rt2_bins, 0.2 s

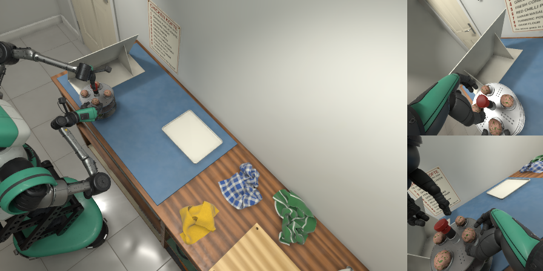R 488 97 159, 58 66 -48, 75 -66 0, 29, tips 15 16 125, 15 78 126, 6 43 74, -10 40 66, -21 39 59. L 532 153 245, 2 3 -100, -37 -93 -4, 56, tips 15 -12 124, 24 -82 126, 6 -83 125, -10 -40 66, -21 -39 60. Base. Camera 226 -820 1354, 42 31 -85, 74 -65 13

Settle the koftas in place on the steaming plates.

0 133 135 128 128 128 128 178 128 128 128 128 128 128 128 128 128 128 128 128 128 128 128 128 128 128 128 128 128 107 128 128 128 128 128 128 128 128 128 128 128 128 128 128 128 128 128 128
